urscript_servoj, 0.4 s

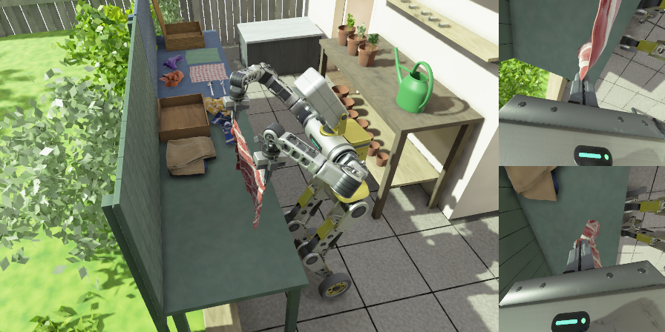R joints 137 42 -103 91 -61 103 -40, 426 -208 1180, 14 0 -99, -99 1 -14, 2. L joints 134 42 -99 91 117 -105 -39, 425 203 1181, 14 0 -99, -99 0 -14, 2. Torso joints 365. Base. Camera 769 1112 2112, -22 -71 -66, -95 32 -3
servoj([2.3836, 0.7367, -1.7918, 1.5921, -1.0693, 1.7965, -0.7068]) # right
rq_move(251) # right
servoj([2.3393, 0.7290, -1.7256, 1.5879, 2.0492, -1.8281, -0.6848]) # left
rq_move(251) # left
set_torso([0.365])
set_base([0.000, 0.000, 0.0000])

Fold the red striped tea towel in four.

servoj([2.3833, 0.7366, -1.7914, 1.5918, -1.0691, 1.7969, -0.7085]) # right
rq_move(255) # right
servoj([2.3390, 0.7291, -1.7251, 1.5875, 2.0494, -1.8286, -0.6866]) # left
rq_move(255) # left
set_base([0.000, 0.000, -0.0003])
